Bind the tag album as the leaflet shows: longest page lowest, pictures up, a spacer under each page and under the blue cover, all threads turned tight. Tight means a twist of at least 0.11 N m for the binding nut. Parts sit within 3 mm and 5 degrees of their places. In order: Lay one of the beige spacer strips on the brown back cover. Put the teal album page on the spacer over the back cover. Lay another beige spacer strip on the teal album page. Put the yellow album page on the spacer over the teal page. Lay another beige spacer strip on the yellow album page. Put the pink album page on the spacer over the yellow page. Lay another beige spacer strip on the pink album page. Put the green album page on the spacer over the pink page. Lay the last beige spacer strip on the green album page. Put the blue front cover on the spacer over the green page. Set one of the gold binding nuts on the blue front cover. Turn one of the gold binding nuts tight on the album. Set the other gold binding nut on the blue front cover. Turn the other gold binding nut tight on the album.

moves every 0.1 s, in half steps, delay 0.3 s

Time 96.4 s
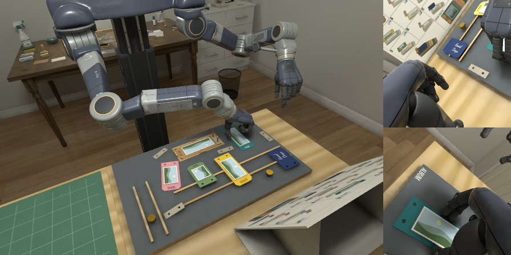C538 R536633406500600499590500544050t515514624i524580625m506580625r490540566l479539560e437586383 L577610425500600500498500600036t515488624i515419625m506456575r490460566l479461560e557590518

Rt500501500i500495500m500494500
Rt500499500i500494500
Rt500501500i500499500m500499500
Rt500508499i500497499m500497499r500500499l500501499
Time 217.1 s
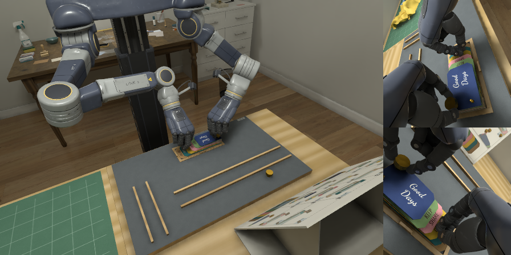C538 R488630391491599495556501417000t515541624i523548625m506549625r490543558l478540553e415569369 L517625399499600499574501567008t515470625i516439626m507455569r490459562l478459556e556602483

Lt499486498i501513497
hold
Lt496498499i503502499
Lt495501500i505499500
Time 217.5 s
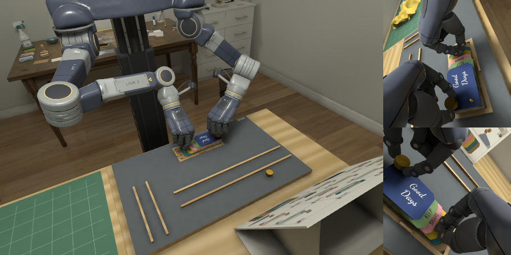C538 R488630391491599495556501417000t515541624i523548625m506549625r490543558l478540553e415569369 L517625399499600499574501567005t508468625i523441626m507455569r490459562l478459556e556602483

Lt497502500i504497500
Lt502505500i499495500
Lt509507500i491493500
Lt514507500i487494500
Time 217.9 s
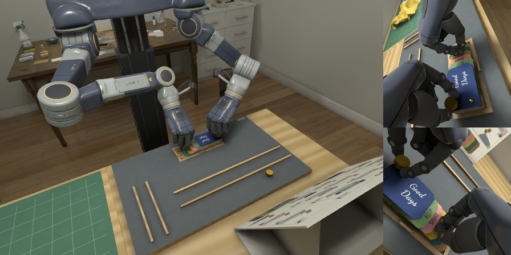C538 R488630391491599495556501417000t515541624i523548625m506549625r490543558l478540553e415569369 L517625399499600499574501567002t502466624i528443626m507455569r490459562l478459556e556602483

Lt512503500i489497500
Lt507498499i494503499
Lt503491498i499509498
Lt501488498i501513498
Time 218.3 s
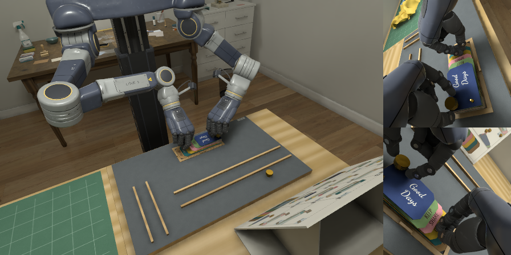C538 R488630391491599495556501417000t515541624i523548625m506549625r490543558l478540553e415569369 L517625399499600499574501567012t510472625i521435626m507455569r490459562l478459556e556602483

Lt498489498i502511498
Li502511497
Lt497489497
Lt497489497i503511496
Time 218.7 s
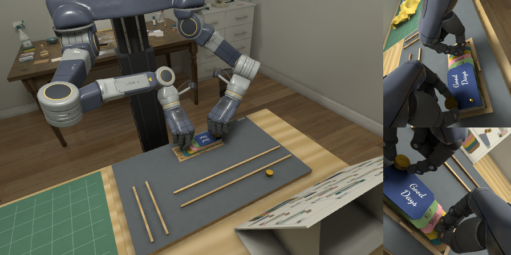C538 R488630391491599495556501417000t515541624i523548625m506549625r490543558l478540553e415569369 L517625399499600499574501567008t516470624i515439626m507455569r490459562l478459556e556602483

Lt497488497i505511496
Lt497487498i505512497
Lt497486498i503512497
Lt499486498i502513497
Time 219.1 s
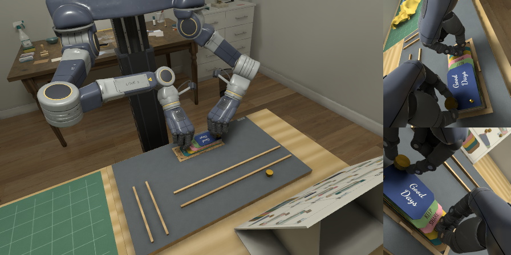C538 R488630391491599495556501417000t515541624i523548625m506549625r490543558l478540553e415569369 L517625399499600499574501567008t513470624i516439626m507455569r490459562l478459556e556602483

hold
Lt497497500i503502500
Lt496500500i503499500
Lt495501500i503498500
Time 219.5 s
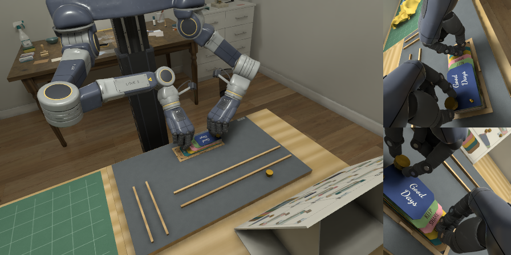C538 R488630391491599495556501417000t515541624i523548625m506549625r490543558l478540553e415569369 L517625399499600499574501567003t506467625i524442626m507455569r490459562l478459556e556602483

Lt499504500i500496500
Lt506507500i494493500
Lt513507500i489493500
Lt514505500i487495500
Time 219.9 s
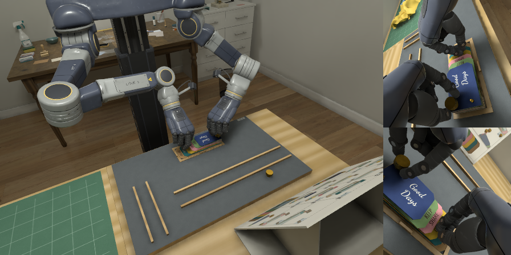C538 R488630391491599495556501417000t515541624i523548625m506549625r490543558l478540553e415569369 L517625399499600499574501567002t501466625i529442626m507455569r490459562l478459556e556602483

Lt510500499i492500499
Lt504494499i497507499
Lt501489498i501512498
Lt501488498i502512498
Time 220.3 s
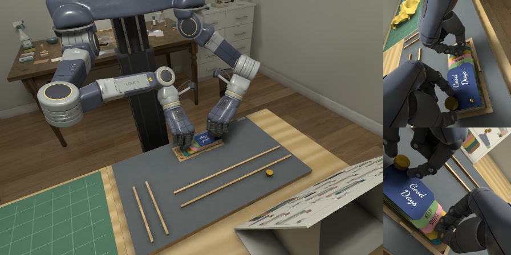C538 R488630391491599495556501417000t515541624i523548625m506549625r490543558l478540553e415569369 L517625399499600499574501567013t512473625i518435626m507455569r490459562l478459556e556602483

Lt498489497i502511497
Lt497489497
Lt497489497i503511496
Lt496488497i504511496
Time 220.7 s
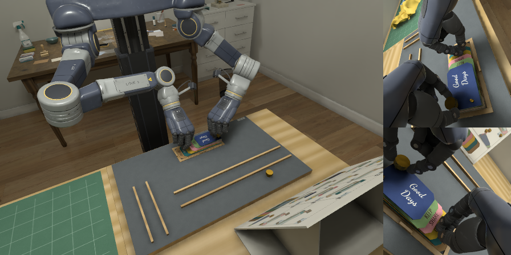C538 R488630391491599495556501417000t515541624i523548625m506549625r490543558l478540553e415569369 L517625399499600499574501567008t516470625i516439626m507455569r490459562l478459556e556602483

Lt496487497i505512496
Lt497486498
L500500500t498486498i502513497
Lt500486498i501513497
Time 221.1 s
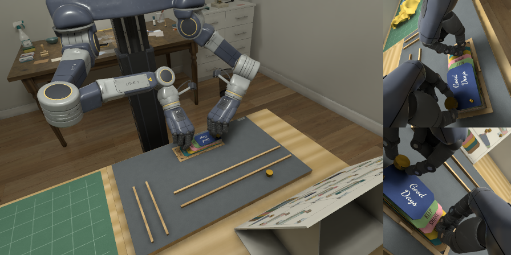C538 R488630391491599495556501417000t515541624i523548625m506549625r490543558l478540553e415569369 L517625399499600499574501567007t512469624i519439626m507455569r490459562l478459556e555602483

hold
Lt496499500i503501500
Lt495502500i504498500
Lt497503500i502497500
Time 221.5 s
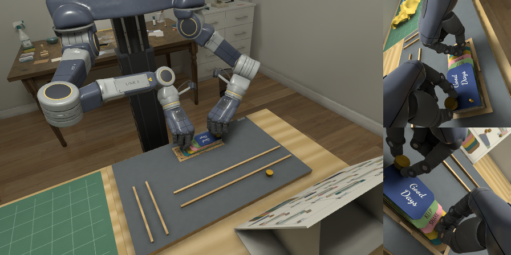C538 R488630391491599495556501417000t515541624i523548625m506549625r490543558l478540553e415569369 L517625399499600499574501567002t505466625i525442626m507455569r490459562l478459556e556602483

Lt503506500i497494500
L498500501t510507500i490493500
Lt515507500i487494500
Lt512503499i490498499
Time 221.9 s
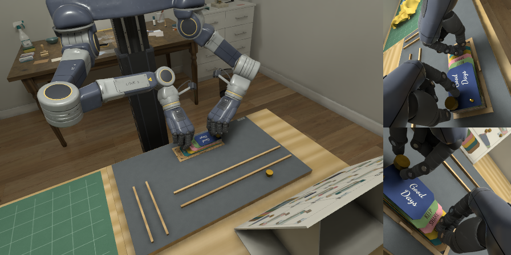C538 R488630391491599495556501417000t515541624i523548625m506549625r490543558l478540553e415569369 L518625399499600499574501567004t500467625i529441626m507455569r490459562l478459556e556602483

Lt507497499i496504499
Lt502490498i500510498
Lt500487498i501513498
Lt498489498i502511498
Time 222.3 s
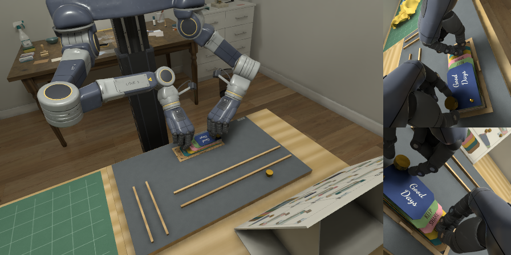C538 R488630391491599495556501417000t515541624i523548625m506549625r490543558l478540553e415569369 L517625399499600499574501567013t516473624i516435626m507455569r490459562l478459556e555602483

Lt497490498i502511497
Li503511497
Lt496489497i503511496
Lt496488497i504512496
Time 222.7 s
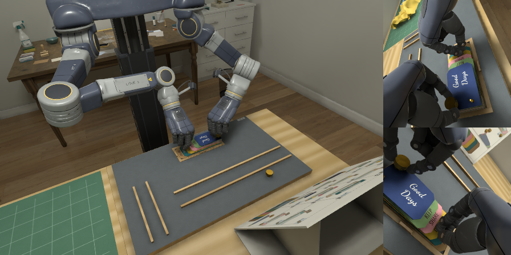C538 R488630391491599495556501417000t515541624i523548625m506549625r490543558l478540553e415569369 L517625399499600499574501567008t516470624i516439626m507455569r490459562l478459556e555602483

Lt496487498i504512497
Lt497486498i503513497
Lt499486498i502513497
hold
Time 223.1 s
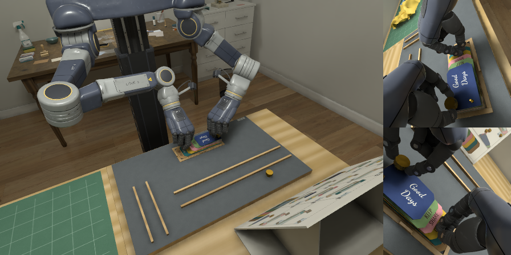C538 R488630391491599495556501417000t515541624i523548625m506549625r490543558l478540553e415569369 L517625399499600499574501567007t511469624i520440626m507455569r490459562l478459556e555602483

Lt497498499i503502499
Lt495501500i504499500
Li504498500
Lt500504500i499495500
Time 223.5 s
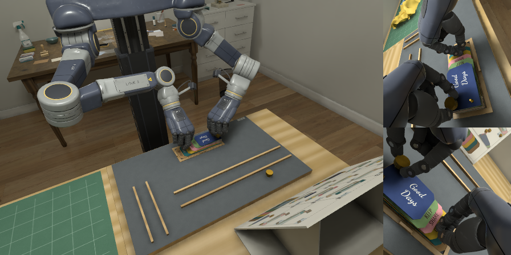C538 R488630391491599495556501417000t515541624i523548625m506549625r490543558l478540553e415569369 L517625399499600499574501567001t505466625i526443626m507455569r490459562l478459556e556602483

Lt508507500i493493500
Lt513507500i487493500
Lt513505500i488496500
Lt508499499i493502499
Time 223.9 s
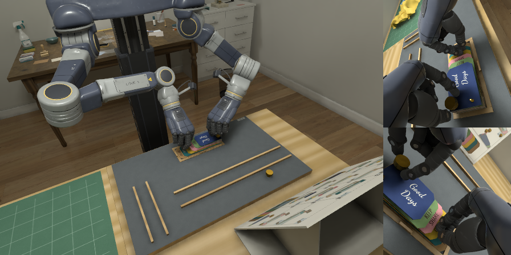C538 R488630391491599495556501417000t515541624i523548625m506549625r490543558l478540553e415569369 L518625399499600499574501567006t502468625i528440626m507455569r490459562l478459556e555602483

Lt504492498i499508498
Lt501488498i501513498
Lt498489498i501512498
hold
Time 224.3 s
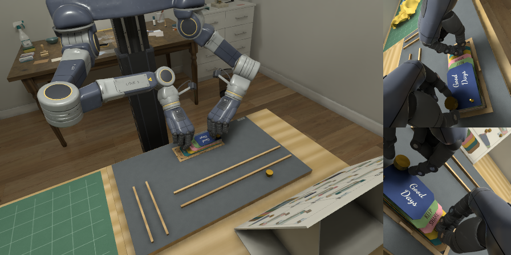C538 R488630391491599495556501417000t515541624i523548625m506549625r490543558l478540553e415569369 L517625399499600499574501567012t516472624i515436626m507455569r490459562l478459556e555602483

Lt498490498i503511497
Lt497489497
Lt496488497i504511496
Lt496487497i504512496
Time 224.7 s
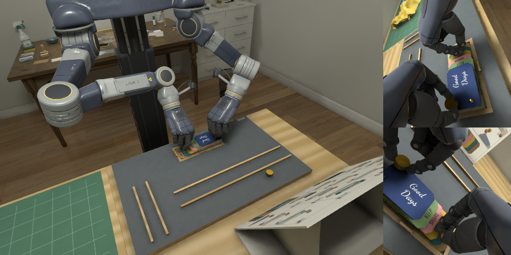C538 R488630391491599495556501417000t515541624i523548625m506549625r490543558l478540553e415569369 L517625399499600499574501567008t515470624i515439626m507455569r490459562l478459556e555602483

Lt497486498i504512496
Li503513497
Lt500486498
Lt497497500i503503500
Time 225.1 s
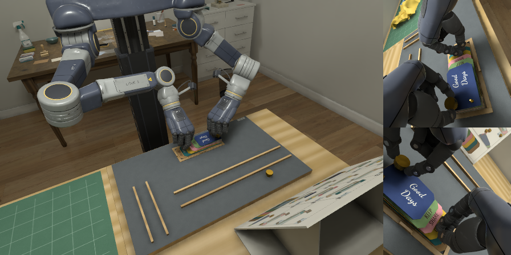C538 R488630391491599495556501417000t515541624i523548625m506549625r490543558l478540553e415569369 L517625399499600499574501567006t509469624i521440626m507455569r490459562l478459556e555602483

Lt496500500i503500500
Lt495501500i504498500
Lt498503499i501497499
Lt505506500i496494500
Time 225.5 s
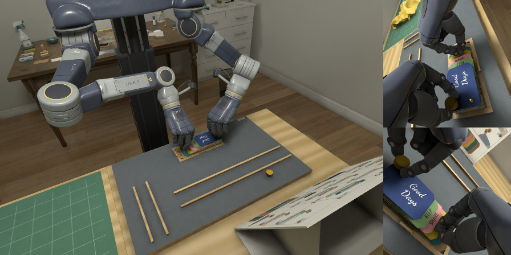C538 R488630391491599495556501417000t515541624i523548625m506549625r490543558l478540553e415569369 L517625399499600499574501567002t503466625i527443626m507455569r490459562l478459556e556602483

Lt512508500i489493500
Lt515506500i487495500
Lt511501499i491499499
Lt505495499i496505499
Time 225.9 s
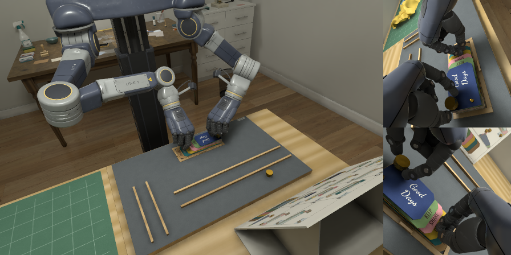C538 R488630391491599495556501417000t515541624i523548625m506549625r490543558l478540553e415569369 L517625399499600499574501567008t504470624i526438626m507455569r490459562l478459556e555602483

Lt501490498i500511498
Lt500488498i501513498
Lt498490498i502511497
Lt497490498i502511497
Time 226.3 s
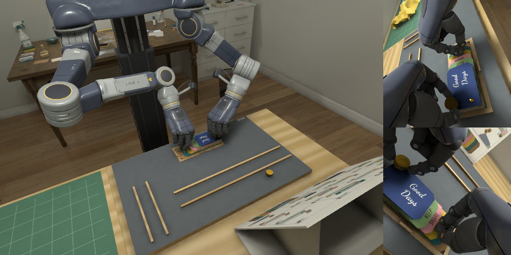C538 R488630391491599495556501417000t515541624i523548625m506549625r490543558l478540553e415569369 L517625399499600499574501567010t517471624i515437626m507455569r490459562l478459556e555602483

Lt497489498i503511497
Lt496488498i504511497
Lt496487497i504512496
Lt497487497i504513496
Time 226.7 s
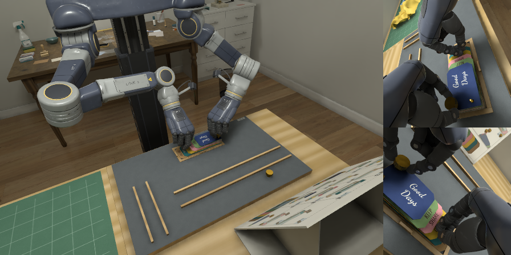C538 R488630391491599495556501417000t515541624i523548625m506549625r490543558l478540553e415569369 L517625399499600499574501567008t515470624i516439626m507455569r490459562l478459556e555602483

Lt498486497i503513496
Li502513497
Lt501487498
Lt497499500i503501500
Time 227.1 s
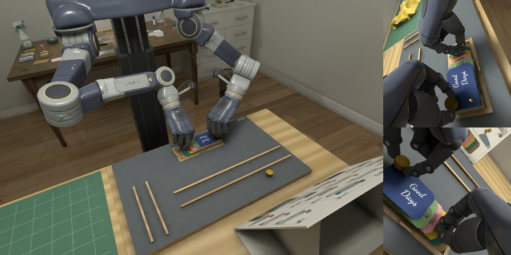C538 R488630391491599495556501417000t515541624i523548625m506549625r490543558l478540553e415569369 L517625399499600499574501567005t508468624i523441626m507455569r490459562l478459556e555602483

Lt495501500i504498499
Lt497503500i503497500
Lt501505500i498495500
Lt508507500i491493500
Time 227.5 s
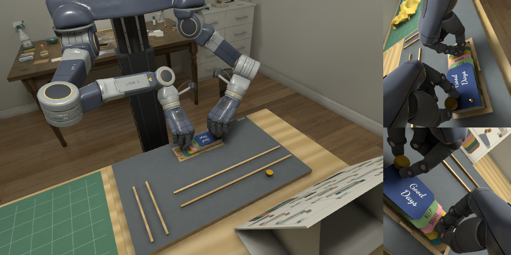C538 R488630391491599495556501417000t515541624i523548625m506549625r490543558l478540553e415569369 L517625399499600499574501567001t503465624i528443626m507455569r490459562l478459556e555602483

Lt514507500i487494500
Lt513503500i489497500
Lt508498500i495503500
Lt503491499i499509499
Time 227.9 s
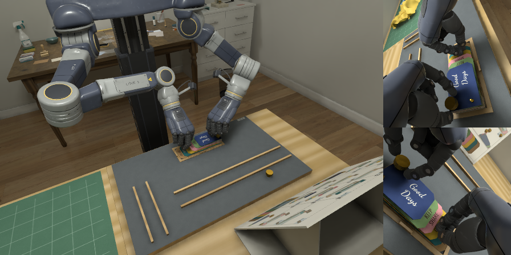C538 R488630391491599495556501417000t515541624i523548625m506549625r490543558l478540553e415569369 L517625399499600499574501567011t506471624i523437626m507455569r490459562l478459556e555602483

Lt500488498i501513498
Lt498489497i502511497
Li502511497
Lt497489497
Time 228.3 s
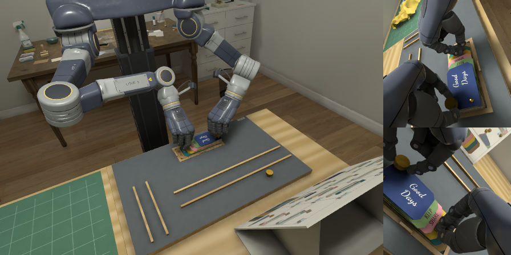C538 R488630391491599495556501417000t515541624i523548625m506549625r490543558l478540553e415569369 L517625399499600499574501567009t517470624i515438626m507455569r490459562l478459556e555602483

Lt497489497i503511496
Lt496488497i504512496
Lt496487498i505512497
Lt497486498i504513497
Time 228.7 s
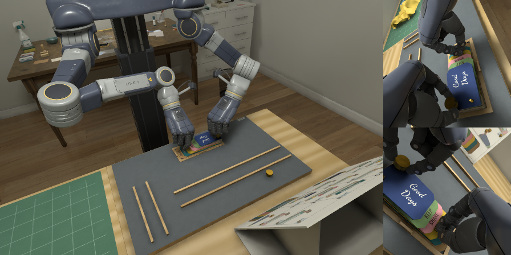C538 R488630391491599495556501417000t515541624i523548625m506549625r490543558l478540553e415569369 L517625399499600499574501567008t515470624i516439626m507455569r490459562l478459556e555602483

Lt498486498
Lt500486498i500513496
Lt496497500i502502500
Lt496500500i504499500
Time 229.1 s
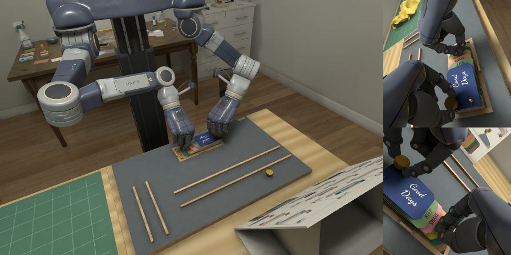C538 R488630391491599495556501417000t515541624i523548625m506549625r490543558l478540553e415569369 L517625399499600499574501567004t507467625i524441626m507455569r490459562l478459556e555602483

Lt496502500
Lt499504499i500496499
Lt506507500i494494500
L498500501t513507500i489493500
